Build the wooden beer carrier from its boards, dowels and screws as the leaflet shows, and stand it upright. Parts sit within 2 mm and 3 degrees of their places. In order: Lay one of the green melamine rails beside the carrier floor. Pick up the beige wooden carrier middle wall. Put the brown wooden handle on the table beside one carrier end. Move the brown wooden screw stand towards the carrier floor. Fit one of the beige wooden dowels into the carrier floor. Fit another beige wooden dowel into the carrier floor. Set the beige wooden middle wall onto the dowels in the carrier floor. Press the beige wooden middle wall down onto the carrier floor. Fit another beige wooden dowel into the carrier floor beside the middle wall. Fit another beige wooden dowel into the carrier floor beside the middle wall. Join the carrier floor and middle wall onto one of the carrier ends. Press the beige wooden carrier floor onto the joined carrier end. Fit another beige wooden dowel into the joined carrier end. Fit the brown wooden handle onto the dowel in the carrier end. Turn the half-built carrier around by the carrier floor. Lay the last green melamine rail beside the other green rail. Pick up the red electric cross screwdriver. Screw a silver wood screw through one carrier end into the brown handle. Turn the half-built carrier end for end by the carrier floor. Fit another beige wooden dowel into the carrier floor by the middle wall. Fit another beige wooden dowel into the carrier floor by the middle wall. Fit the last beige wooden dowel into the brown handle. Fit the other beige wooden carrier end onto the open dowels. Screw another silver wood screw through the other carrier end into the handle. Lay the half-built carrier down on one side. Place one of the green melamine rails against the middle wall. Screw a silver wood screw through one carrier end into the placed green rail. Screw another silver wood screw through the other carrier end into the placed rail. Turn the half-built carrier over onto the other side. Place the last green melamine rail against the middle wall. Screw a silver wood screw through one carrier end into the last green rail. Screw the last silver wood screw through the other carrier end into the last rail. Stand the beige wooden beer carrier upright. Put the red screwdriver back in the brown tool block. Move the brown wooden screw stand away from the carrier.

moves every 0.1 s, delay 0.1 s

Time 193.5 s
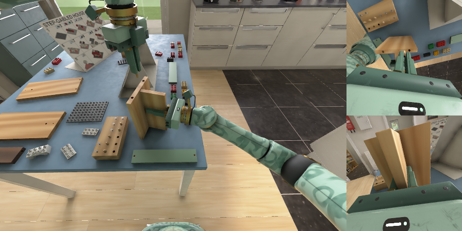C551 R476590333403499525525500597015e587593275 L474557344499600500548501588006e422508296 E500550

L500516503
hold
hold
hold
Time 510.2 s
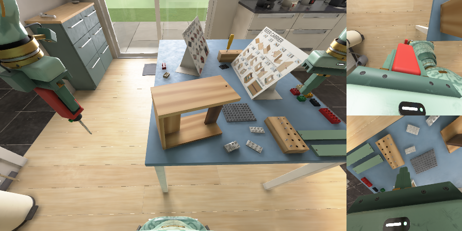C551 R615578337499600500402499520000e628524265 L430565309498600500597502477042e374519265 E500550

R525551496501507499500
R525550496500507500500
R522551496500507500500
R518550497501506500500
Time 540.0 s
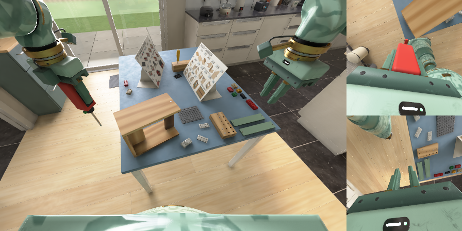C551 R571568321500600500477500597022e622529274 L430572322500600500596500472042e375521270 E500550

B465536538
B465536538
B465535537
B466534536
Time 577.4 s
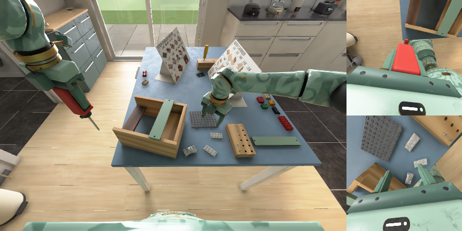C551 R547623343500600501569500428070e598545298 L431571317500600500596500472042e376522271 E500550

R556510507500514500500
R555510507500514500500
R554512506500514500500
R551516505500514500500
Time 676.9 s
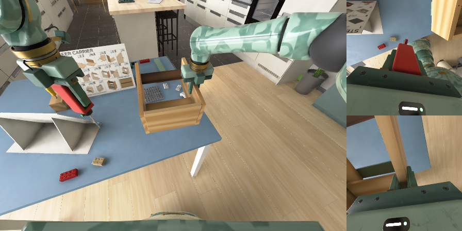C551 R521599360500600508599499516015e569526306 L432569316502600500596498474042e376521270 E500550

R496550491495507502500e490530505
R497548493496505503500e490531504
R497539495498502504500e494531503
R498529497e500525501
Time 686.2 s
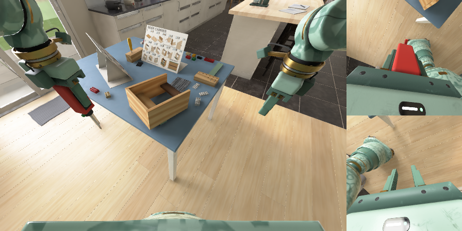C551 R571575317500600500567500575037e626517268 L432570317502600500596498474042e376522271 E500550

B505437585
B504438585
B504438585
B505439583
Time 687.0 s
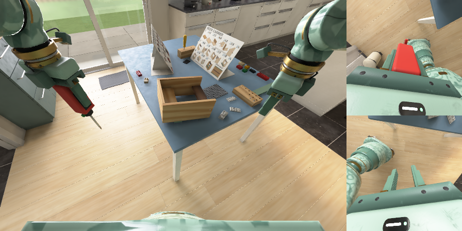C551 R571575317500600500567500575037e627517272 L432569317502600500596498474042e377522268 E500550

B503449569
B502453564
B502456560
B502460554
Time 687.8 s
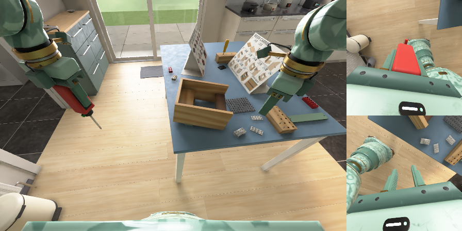C551 R571575317500600500567500575037e626517270 L432570317502600500596498474042e376522269 E500550

B501482523
B500487517
B500493510
B500497504
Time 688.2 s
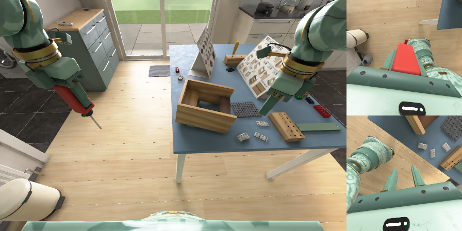C551 R571575317500600500567500575037e625517268 L432569317502600500596498474042e376522271 E500550

B500496501
B501491500
B502485499
B502480499
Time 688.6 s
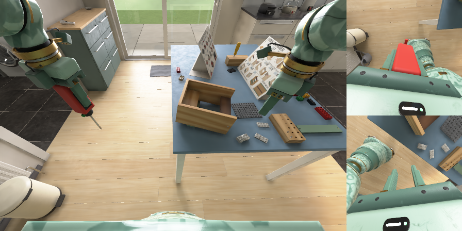C551 R571575317500600500567500575037e627517268 L432570317502600500596498474042e378522271 E500550

B503474500
B503468501
B504463501
B505459500
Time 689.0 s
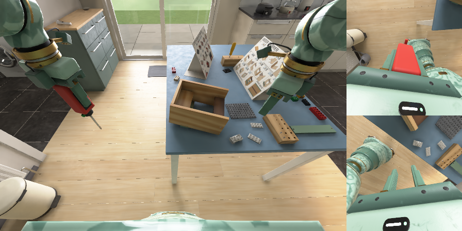C551 R571575317500600500567500575037e626517268 L432570317502600500596498474042e376522271 E500550

B505454500
B505450500
B506446500
B506442500
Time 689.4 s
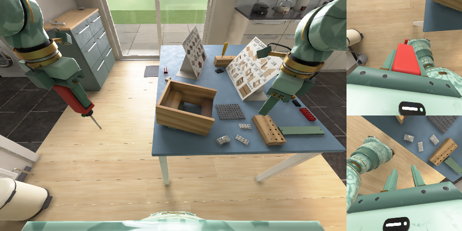C551 R571575317500600500567500575037e629517269 L432570317502600500596498474042e379522271 E500550

B507439501
B507437501
B507436500
B507434500
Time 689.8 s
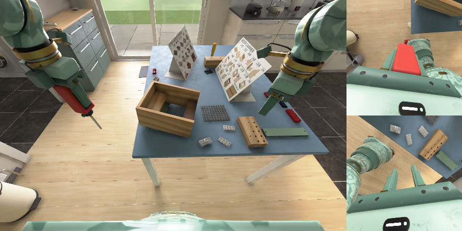C551 R571575317500600500567500575037e629517269 L432570317502600500596498474042e379522271 E500550

B507433501
B507432501
B507433500
B507434500
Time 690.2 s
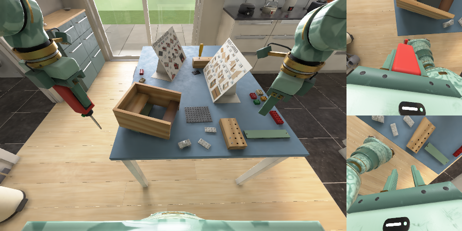C551 R571575317500600500567500575037e629517269 L432570317502600500596498474042e379522271 E500550

B507435500
B507436501
B507438501
B507441500
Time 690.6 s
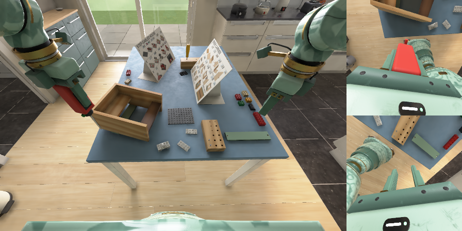C551 R571575317500600500567500575037e625517268 L432570317502600500596498474042e376522271 E500550

B506445500
B506449500
B505453500
B505456500
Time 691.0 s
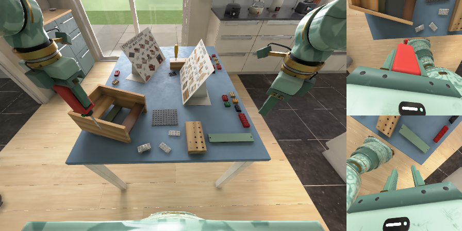C551 R571575317500600500567500575037e628517269 L432569317502600500596498474042e378522271 E500550

B504461501
B504466501
B503471500
B502477500
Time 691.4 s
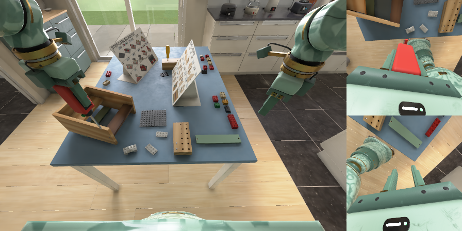C551 R571575317500600500567500575037e626517268 L432569317502600500596498474042e377522271 E500550

B502483500
B501489500
B500494500
hold
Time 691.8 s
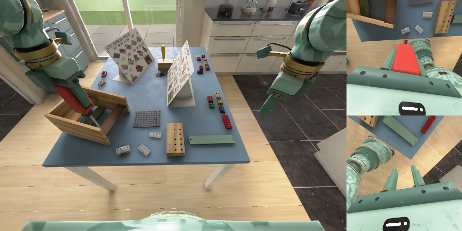C551 R571575317500600500567500575037e625517268 L432569317502600500596498474042e376522271 E500550

hold
hold
hold
hold
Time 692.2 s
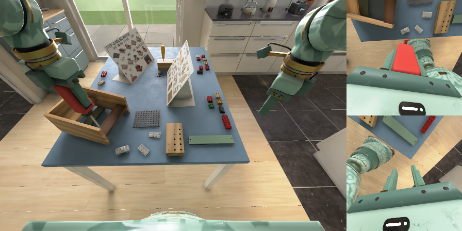C551 R571575317500600500567500575037e625517268 L432570317502600500596498474042e376522271 E500550

R499511503500496500539
R497524507500492500500
R495537511500488500500
R494544513500485500500
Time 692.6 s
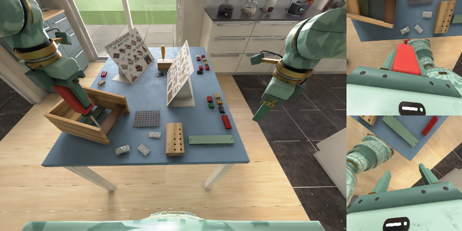C551 R570584320500600500559500581076e624521272 L432570317502600500596498474042e376522271 E500550

R494548513500484500500
R494549514501484500500
R494549514501483500500
R494549514501483501500
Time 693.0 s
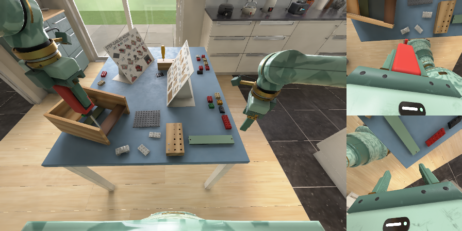C551 R568602325501600499541500591076e622529278 L432569317502600500596498474042e376522271 E500550

R494549515501484501500
R494549515501484500500
R493549514501483500500e483525516
R494549514501483500500
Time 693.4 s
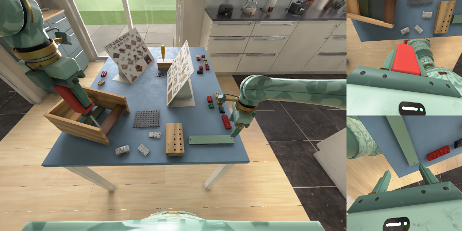C551 R565626332500600499515501599076e614543287 L432569317502600500596498474042e376522271 E500550

R495548512501486500500
R496546510501489500500
R498538505
R499528502501498501500
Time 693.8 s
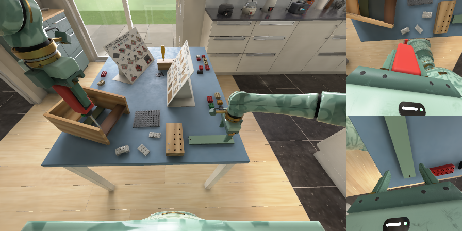C551 R563645336500600499499501600076e607554291 L432569317502600500596498474042e376522271 E500550

R500515500
R500505500501500500500
hold
hold
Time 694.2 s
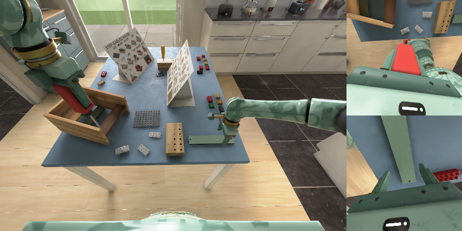C551 R563649336500600500499500600076e606557291 L432569317502600500596498474042e376522271 E500550

R500511501
R500522502501500500500
R500524501
R500519500
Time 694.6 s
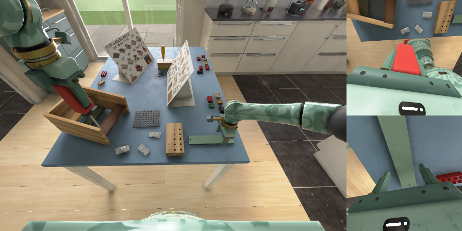C551 R563656337500600500499500600076e604561291 L432569317502600500596498474042e376522271 E500550

R500511500
hold
hold
hold
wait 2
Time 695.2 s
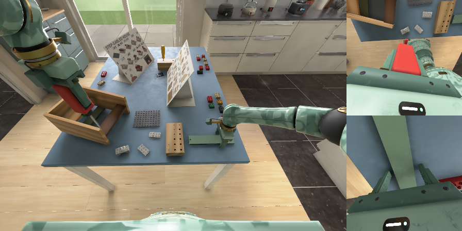C551 R563659337500600501499499600076e602563291 L432569317502600500596498474042e376522271 E500550

R501500499
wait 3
R500499500500500500460
R500499500500500500460
R500499500500500500460
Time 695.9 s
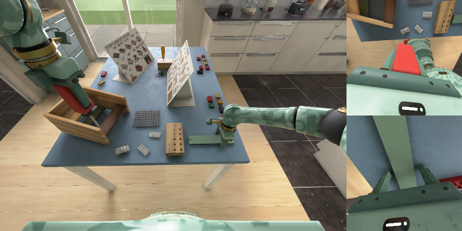C551 R563659337500600501499499600073e603563291 L432569317502600500596498474042e376522271 E500550

R500500499500500500460
R500499499500500500490
R500499499500500500490
R501499500500500500490
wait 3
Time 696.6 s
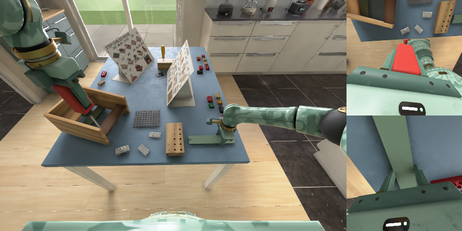C551 R563659337500600500499500600049e603563291 L432569317502600500596498474042e376522271 E500550

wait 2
R500486499
R500471498
R501457494e516471497
R504449489
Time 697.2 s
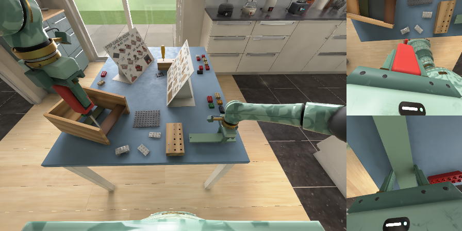C551 R563651336500600501499499600049e605560291 L432569317502600500596498474042e376522271 E500550

R506445485
R507446482
R507446481
R507445480
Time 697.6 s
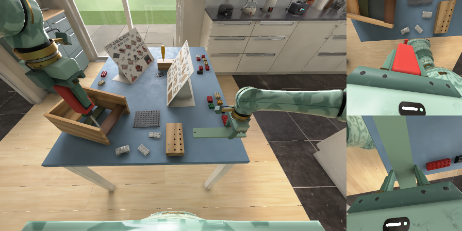C551 R566629330500600501498499600049e614547286 L432570317502600500596498474042e376522271 E500550

R507445480
R507445481
R507446482
R506448482e511475482
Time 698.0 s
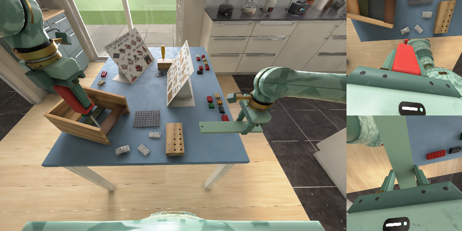C551 R569603322500600501498499600049e624533276 L432570317502600500596498474042e376522271 E500550

R505457485e508478485 Le501498500
R504467488
R503482493
R501493498499500500500
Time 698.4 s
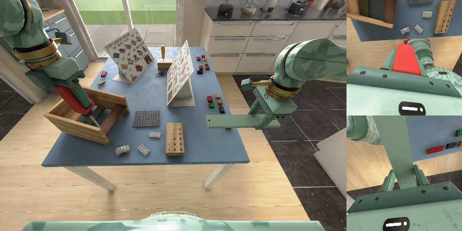C551 R571589317500600501498499600049e627526270 L432569317502600500596498474042e376521271 E500550

hold
hold
hold
B502505506
B505513517
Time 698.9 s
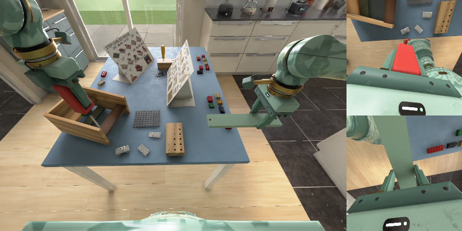C551 R571589317500600500498500600049e627526270 L432569317502600500596498474042e376521271 E500550

B508523530
B511533541
R497498500 B513542551
B515549561
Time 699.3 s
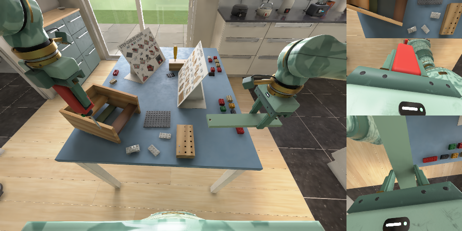C551 R571589317500600500498500600049e626526270 L432569317502600500596498474042e375521271 E500550

B516555568
B518559574
B518563578
B519565580
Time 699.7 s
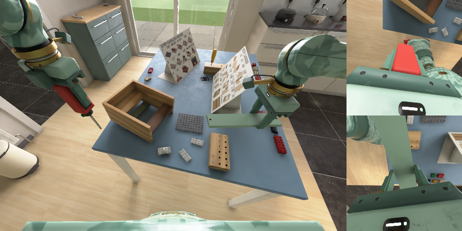C551 R571589317500600500498500600049e626526270 L432569317502600500596498474042e376521270 E500550

B519564579
B518561576
B517557571
B516553565
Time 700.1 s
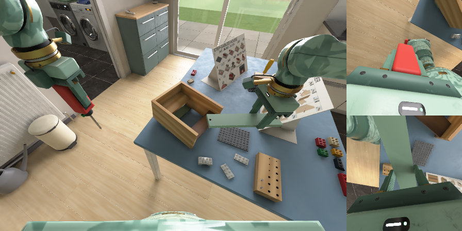C551 R571589317501600500498500600049e627526270 L432570316502600500596498474042e376521270 E500550

B514546556
B512537546
B509528535
B506518523
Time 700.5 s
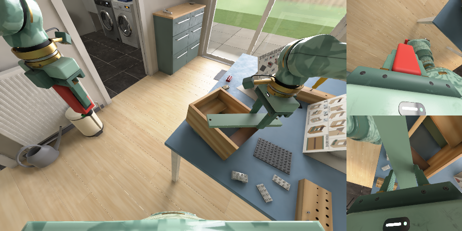C551 R571589317501600500498500600049e627526270 L433570317502600500596498474042e377521270 E500550

B503508511
hold
hold
hold
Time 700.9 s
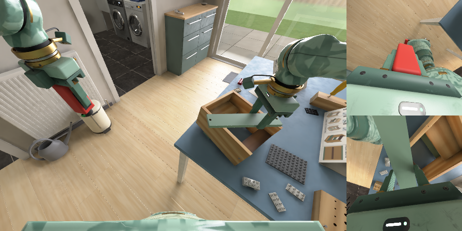C551 R571589317501600500498500600049e627526270 L432569317502600500596498474042e376521271 E500550

hold
hold
hold
hold
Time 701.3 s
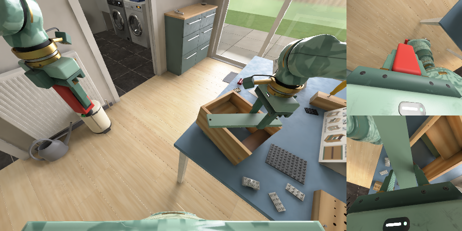C551 R571589317500600500498500600049e627526270 L432569317502600500596498474042e376521271 E500550

R504504512500496500500
R507509527501491501500
R509514540502487501500
R512517547502484501500
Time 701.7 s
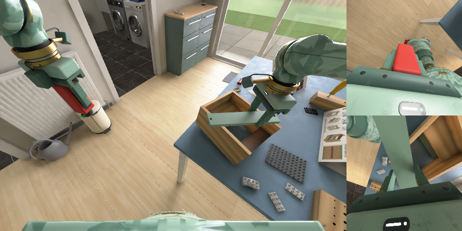C551 R573591322500600500492500600049e625528273 L432569317502600500596498474042e376521271 E500550

R513518551503482501500
R512518553503482501500
R512518553503482500500
R511518552504482500500
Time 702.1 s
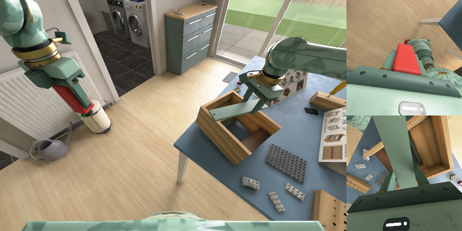C551 R578600346497600501465498594049e616536285 L432569317502600500596498474042e376521271 E500550

R510523547504484500500
R508528538503487500500
R505530523502492500500e480517514
R502527509
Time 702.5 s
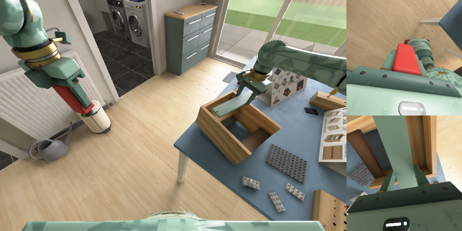C551 R582610364496600504446495584049e605544294 L432569317502600500596498474042e376521271 E500550

R501516501502499500500
hold
hold
hold
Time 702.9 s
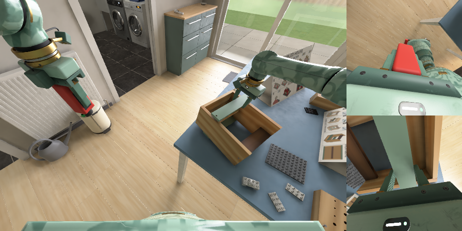C551 R582616365496600505445493583049e605546294 L432569317502600500596498474042e376521271 E500550

hold
hold
R499499500
hold
hold
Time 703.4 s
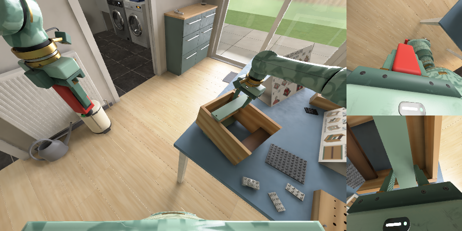C551 R582616365496600505445493583049e605546294 L432569317502600500596498474042e376521271 E500550

hold
R500503498
R499507498
R499507498
R500504499
